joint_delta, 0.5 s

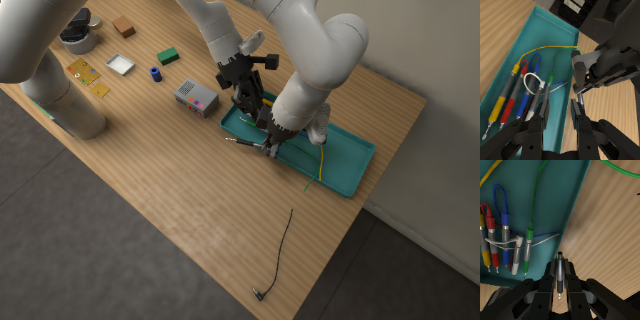R joints 1 54 40 76 -31 73 -160, 549 -489 77, -20 8 -98, -37 -93 0, 11. L joints 62 66 12 47 -16 28 -30, 533 -408 103, 38 -53 -76, -42 -83 37, 34. Camera 456 -775 654, 3 40 -92, 99 -12 -2

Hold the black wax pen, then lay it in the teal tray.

R530510494412507564459489 L443506395554424366500500
